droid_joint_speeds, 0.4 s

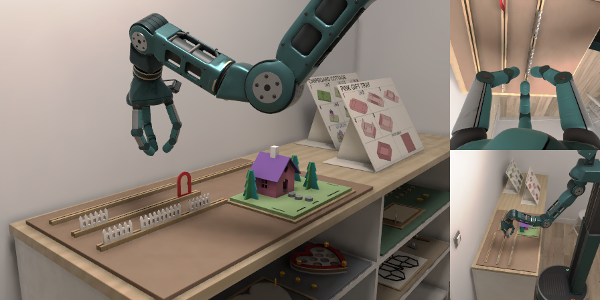R joints -13 30 88 -26 -91 -147, 557 55 978, -10 -4 -99, -87 48 7, 23, tips 0 -20 152, 18 10 152, -17 10 152. Torso joints 766. Base. Camera -107 744 1193, 56 -80 -23, -82 -57 -1

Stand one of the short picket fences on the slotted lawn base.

[-0.21, 0.12, -0.59, 0.27, 0.85, 0.01, 0.84, 0.000, 0.000, 0.000, 0.000, 0.000, 0.000, 0.000, 0.000, 0.000, 0.000, 0.000, 0.000, 0.000]
